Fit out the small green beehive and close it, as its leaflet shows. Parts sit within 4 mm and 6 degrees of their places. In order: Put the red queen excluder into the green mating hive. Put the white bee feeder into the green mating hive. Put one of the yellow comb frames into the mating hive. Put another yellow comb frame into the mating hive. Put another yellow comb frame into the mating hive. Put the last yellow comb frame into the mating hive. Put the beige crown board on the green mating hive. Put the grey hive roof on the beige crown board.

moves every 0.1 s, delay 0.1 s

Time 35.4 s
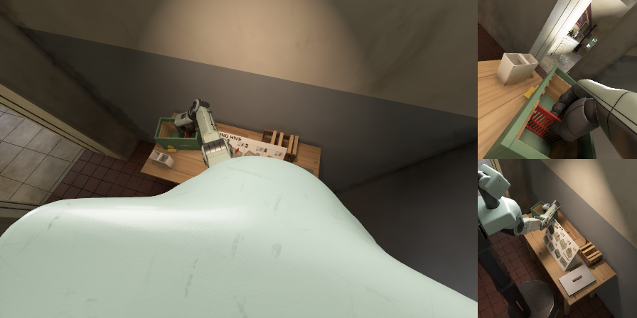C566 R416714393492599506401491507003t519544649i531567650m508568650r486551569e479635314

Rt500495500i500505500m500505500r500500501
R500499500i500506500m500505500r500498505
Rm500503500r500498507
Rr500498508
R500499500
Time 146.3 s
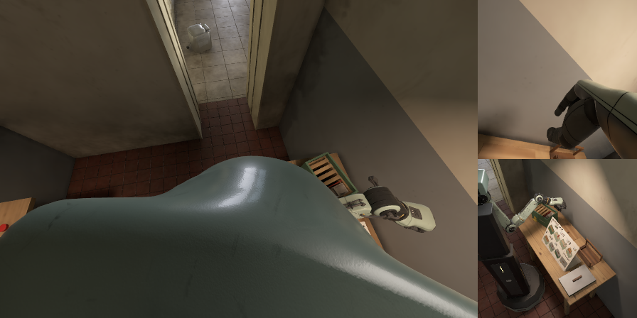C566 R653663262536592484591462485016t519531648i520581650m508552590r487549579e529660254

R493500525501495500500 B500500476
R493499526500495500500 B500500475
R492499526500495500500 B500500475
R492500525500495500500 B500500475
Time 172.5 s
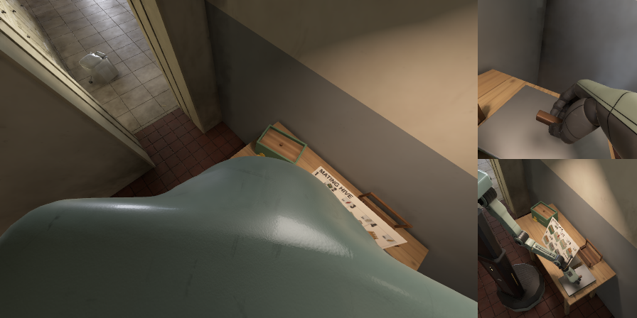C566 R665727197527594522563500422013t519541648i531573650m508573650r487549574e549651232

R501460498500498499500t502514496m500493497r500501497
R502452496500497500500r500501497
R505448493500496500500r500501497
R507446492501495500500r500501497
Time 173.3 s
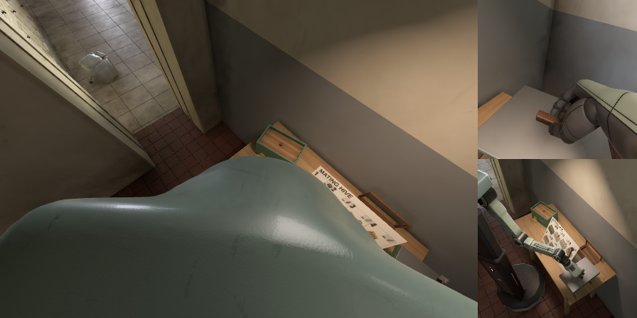C566 R669687192525593525571500430013t519541649i531573650m508573650r487551568e552648227

R506445501501490501500
R505446507501489501500
R503447514501487500500
R498452524501485500500
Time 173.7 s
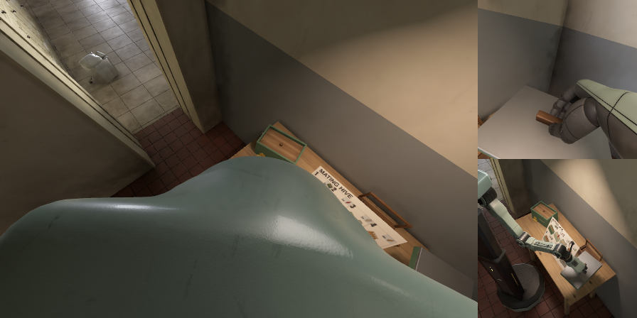C566 R671664194520593529581501442013t519541649i531573650m508573650r487551568e559642223

R494459534501484500500
R490468541501485501500
R488475546502485501500
R485483549502486501500
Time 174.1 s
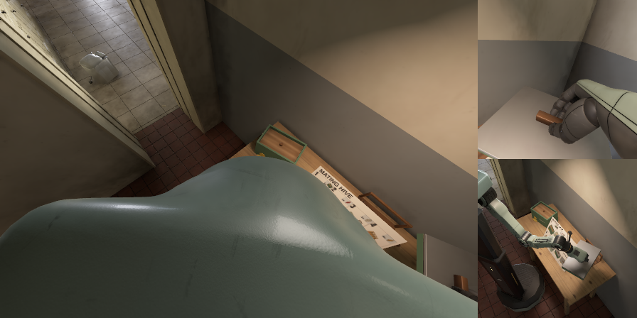C566 R668648210513593534592501461013t519541649i531573650m508573650r487551568e563641225

R483488549501487501500
R482492550501487501500
R482495551501488501500
R481497550501489501500
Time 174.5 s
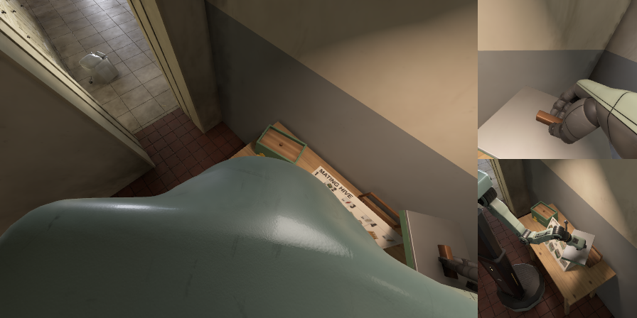C566 R660644232505593536598503480013t519541649i531573650m508573650r487551568e560644232

R480498550502489501500
R479500550502489501500
R479501549501490501500
R479502549501490501500
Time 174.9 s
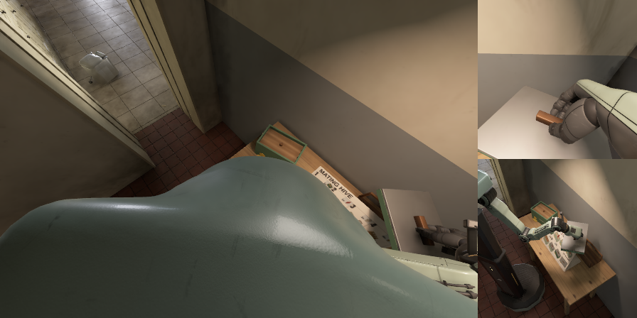C566 R651644254498593537600504496013t519541649i531573650m508573650r487551568e556648240

R478503549501490501500
R478503549501491500500
R477503548501491500500
R477503548501491501500
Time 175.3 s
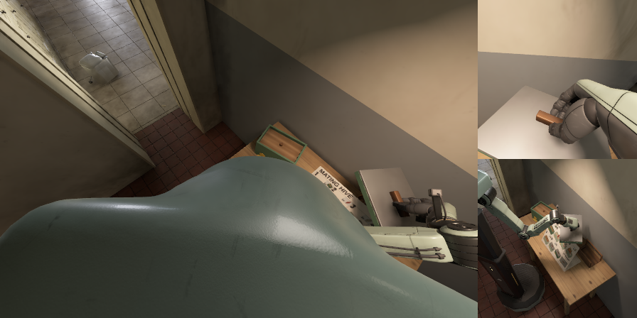C566 R641646275493593537599504510013t519541649i531573650m508573650r487551568e551651248

R476504547501491501500
R476504547501491501500
R476504546501491501500
R475504546501491501500
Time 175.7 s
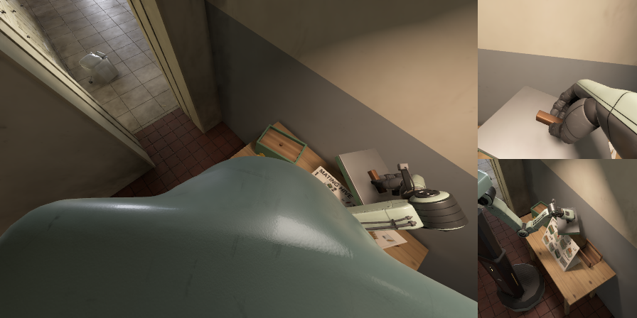C566 R630648297487592536597505523013t519541649i531573650m508573650r487551568e546653255

R474504546501491500500
R474504546501491500500
R473504545500491501500
R473504545500491501500
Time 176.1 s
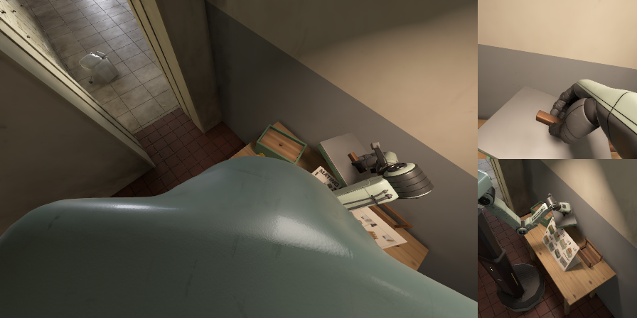C566 R619650317482592534593505536013t519541649i531573650m508573650r487551568e542654262

R472503545501491501500
R471503544501490501500
R470503543501490501500
R470502542501490501500
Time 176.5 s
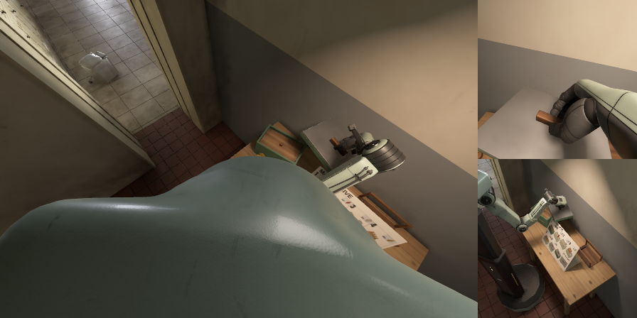C566 R606653337476592530586507550013t519541649i531573650m508573650r487551568e538655269

R469502542501490500500
R467501541501490500500
R465501540501489501500
R462502537500488501500
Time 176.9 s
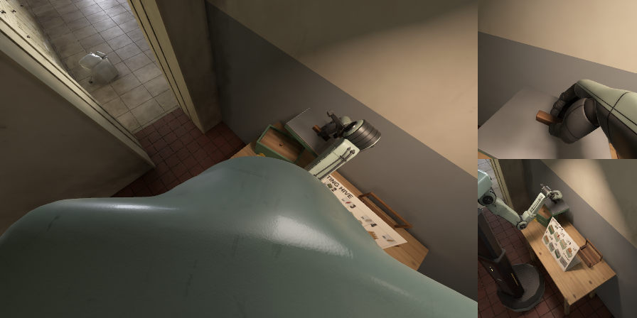C566 R591654355471592526578507563013t519541649i531573650m508573650r487551568e535654275

R461503532500488501500
R463507523501488501500
R467512513501489501500
R474522503500491501500
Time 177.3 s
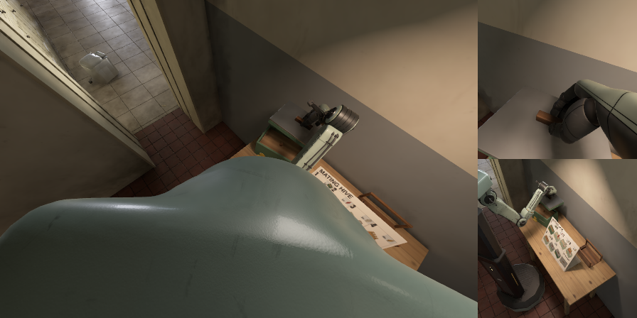C566 R575657368465592520565508576013t519541649i531573650m508573650r487551568e530654278

R481530497501493501500
R489538494501495501500
R494541494
R497536496500499500500t503514496i499492497
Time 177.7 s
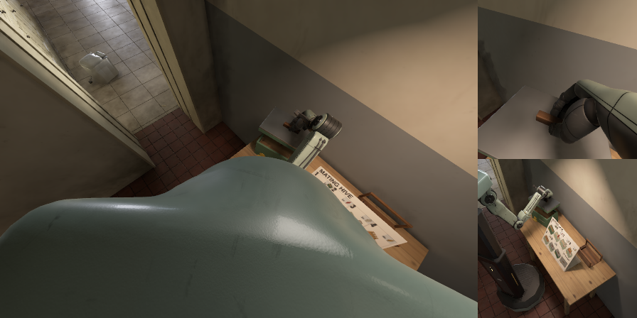C566 R567672367463591517557508582013t519541649i531573650m508573650r487551568e524658271

R499529498
R500519499
R500511499
R500506499
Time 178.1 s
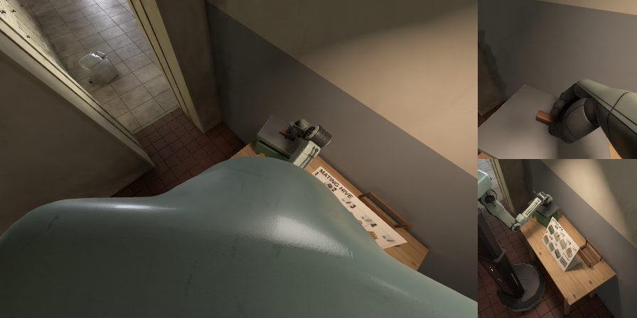C566 R567684366463591516556508582013t520541649i531573650m508573650r487551568e521659268

R500503499
R500501500
hold
hold
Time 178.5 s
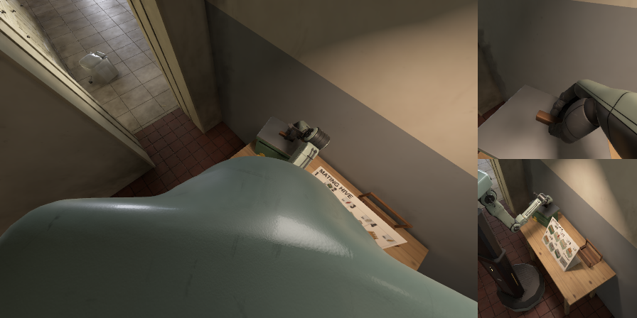C566 R566686366463591516556508582013t520541649i531572650m508573650r487551568e521660268

hold
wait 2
R501498499
hold
hold
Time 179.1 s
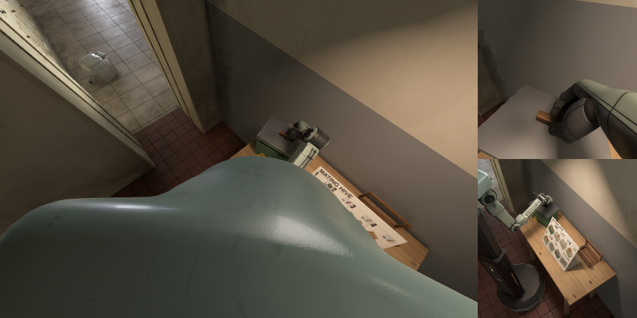C566 R567685366463591516556508582013t520541649i531572650m508573650r487551568e521660268

hold
R500504500
R499509500499501500500
R499511499498501500500
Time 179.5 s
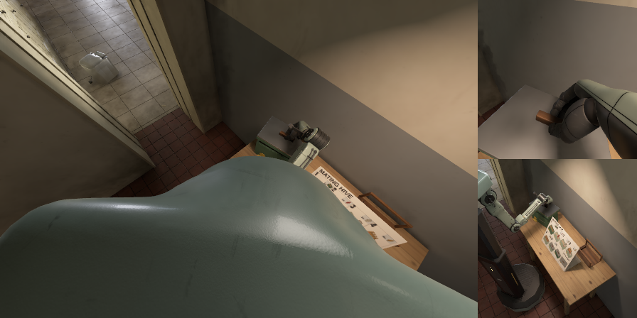C566 R567687366463591516557508582013t520541649i531572650m508573650r487551568e520660268

R500509500
R499505501
R498502501
R498500501
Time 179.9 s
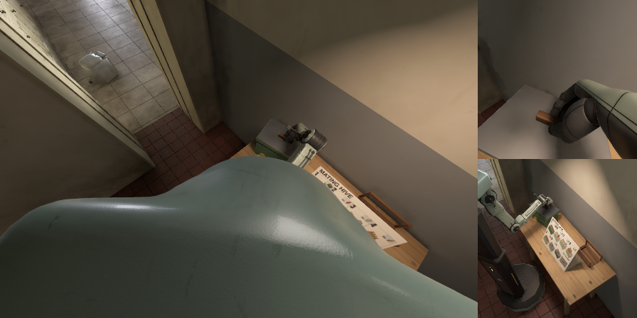C566 R566691367463592515557510582013t520541649i531572650m508573650r487551568e520660267

R497500501
R497500501499500499500
R498501501498500498500
R499501501498500498500
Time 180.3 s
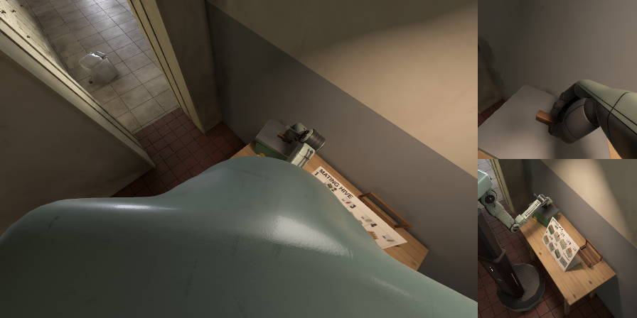C566 R565691367464592514557510581013t520541649i531572650m508573650r487551568e519660268

R499501500499500498500
R498500498
R498499497
R498499497
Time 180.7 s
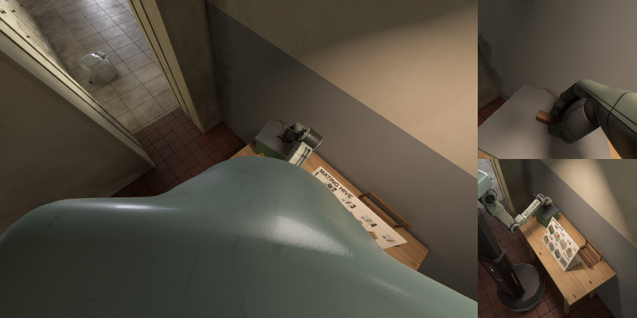C566 R565692367466593513557510581013t520541649i531572650m508573650r487551568e518660267

R498500497
R498501497501500499500
R498501497503500497500
R498502497504500496500
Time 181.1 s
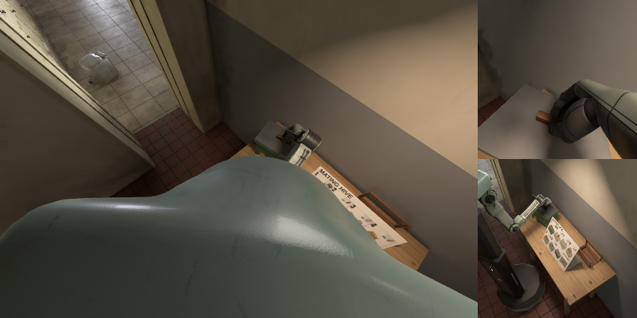C566 R564693366467594514558508581013t520541649i531572650m508573650r487551568e516661265

R498503497504500497500
R499506498503500498500
R500509500
R500508500
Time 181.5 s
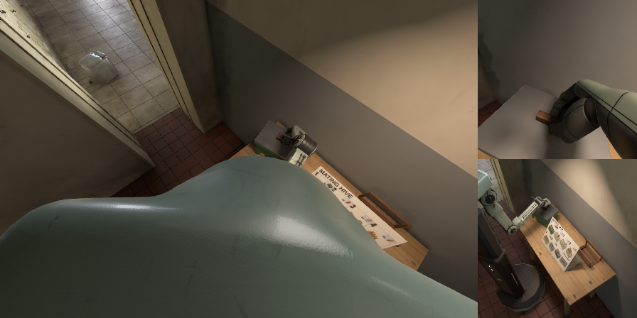C566 R564696365471594518558502582013t520541649i531572650m508573650r487551568e514662262

R500504500
hold
hold
hold
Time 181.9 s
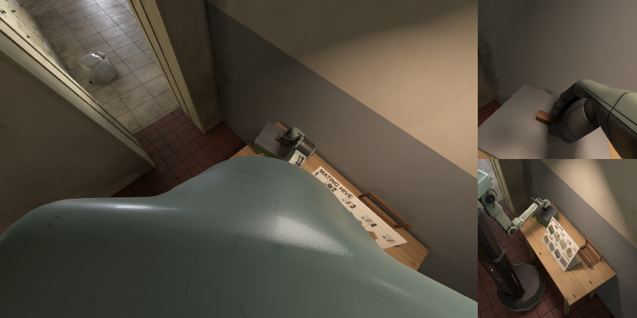C566 R564698365471594518558502582013t520540649i531572650m508573650r487551568e514662261

R500501500t501507498i499496499m500496498
Rt500499500i500499500m500499500
Ri500501500m500501500
R500500500i500501500m500501500
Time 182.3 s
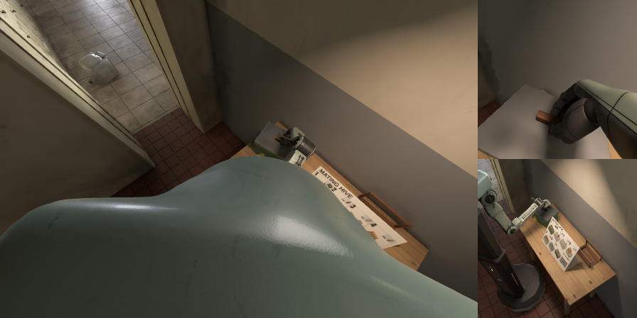C566 R564698365471594519558501582016t519539649i531574650m509574650r487551568e514662261

Rt500500499i500501500m500501500
Rt500499500i500501500m500502500
Rt500495500i500505500m500506500r500500501
Rt500493500i500506500m500507500r500498506
Rt500495500i500504500m500505500r500499506
Rt500498500m500502500r500499507
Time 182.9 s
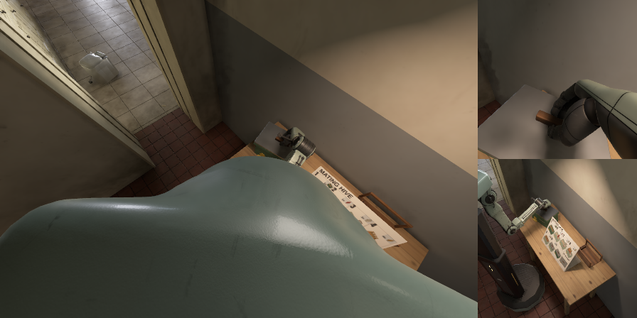C566 R564698365471594519558502582027t519533649i531579650m509580649r487550571e514662261

R500498500r500499506
R500492500r500499505
R500485499m500499500r500499503
R498476497
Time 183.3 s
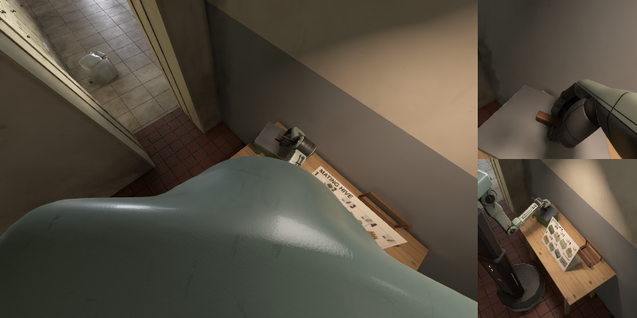C566 R564695365471594519558501582029t519532649i531580650m509581649r487549579e514662262

R496468494t500498500i500502500m500501500r500500501
R493461486t500495500i500506500m500505500
R490459478t500491500i500509500m500509500
R487462473t500491500i500509500m500509500
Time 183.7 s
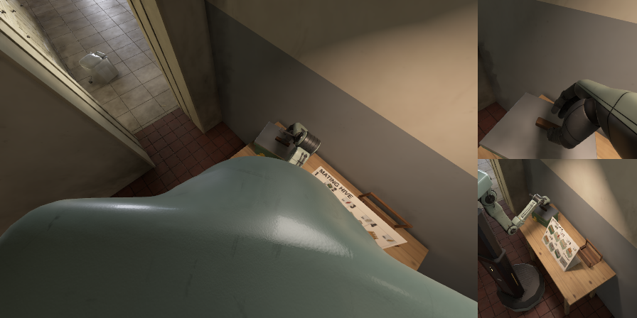C566 R561680361472594519558501581035t519529649i531583650m509584649r487549580e513662260

R486468472
R488477475
R490484480
R493490486
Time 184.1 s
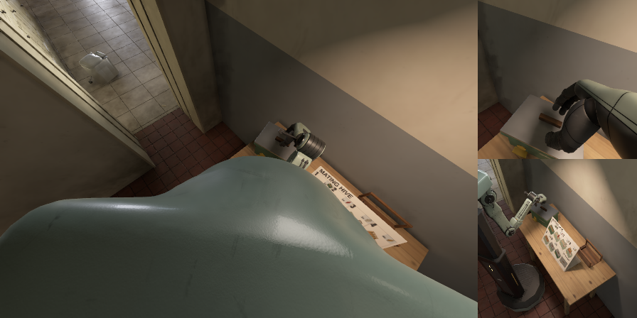C566 R556668350472594519558500581050t519522649i531591650m509591650r487549580e511663257

R495495490
R497497494
R498499496
R499499498
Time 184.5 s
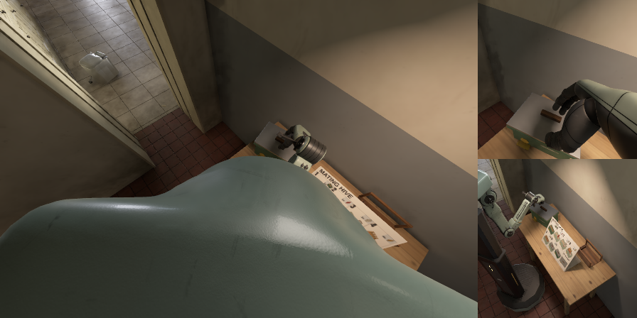C566 R554665345472594519558501581050t519522649i531591650m509591650r487549580e510663255

hold
hold
R500500500
hold
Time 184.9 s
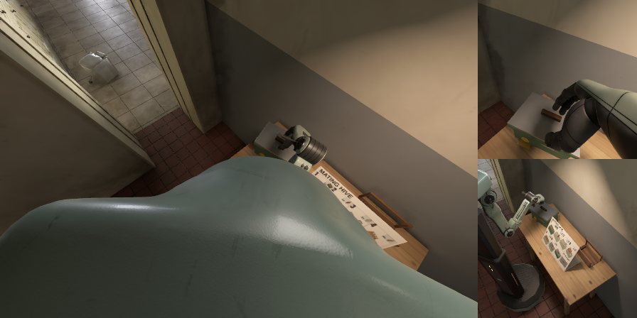C566 R554665345471594519558502582050t519522649i531591650m509591650r487549580e510663255

hold
hold
hold
hold
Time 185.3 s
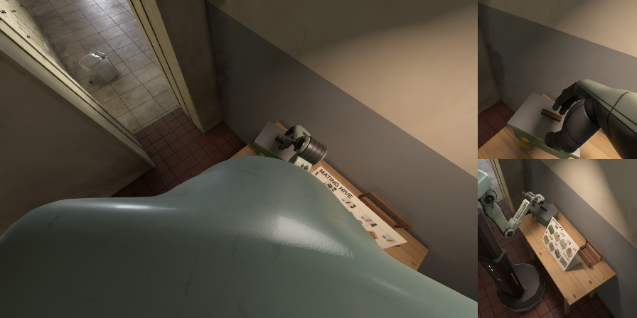C566 R554665345471594519558502582050t519522649i531591650m509591650r487549580e510663255

hold
hold
hold
hold
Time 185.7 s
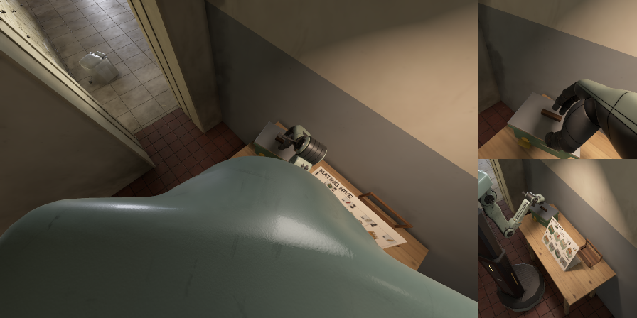C566 R554665345471594519558502582050t519522649i531591650m509591650r487549580e510663255

done
